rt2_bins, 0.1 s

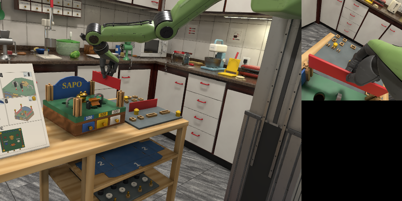R 377 -588 1002, 4 -19 -98, -95 -31 3, 0, tips 15 40 124, 24 55 126, 7 56 125, -10 36 64. Base. Camera 748 465 1225, -49 -82 -28, -87 48 12

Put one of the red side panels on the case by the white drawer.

0 128 128 127 128 127 128 255 128 128 128 128 128 128 128 128 128 128 128 128 128 128 128
